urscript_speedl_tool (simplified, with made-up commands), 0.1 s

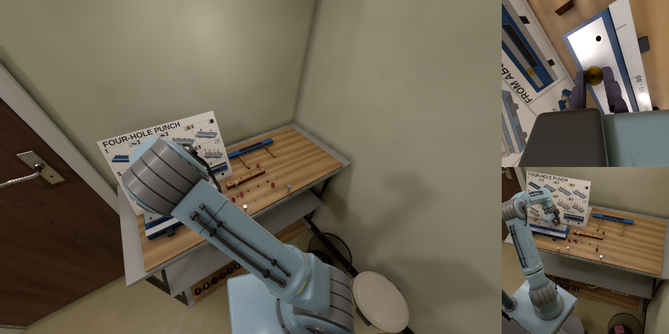R -199 554 451, 39 91 12, 29 0 -96, 23. Head -12 45. Camera 641, 0 71 71, 100 0 0

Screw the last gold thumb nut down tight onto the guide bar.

speedl(in_tool([0.012, -0.023, -0.006, -0.07, -0.03, -0.03]), a=5)
rq_move(120)
set_head([0.00, 0.00])
